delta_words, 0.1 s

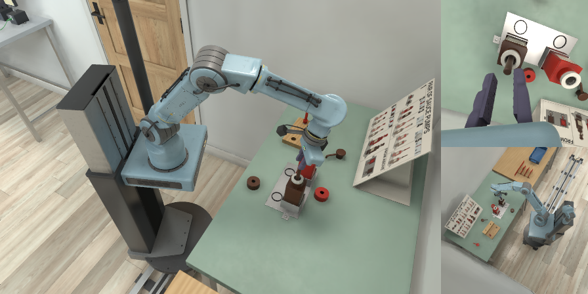R 216 695 614, -26 97 0, -1 0 100, 24. Base. Camera 925, -3 72 70, 100 4 0

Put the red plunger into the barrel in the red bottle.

R right 15 down 1 away 49 ccw 4 B500500500
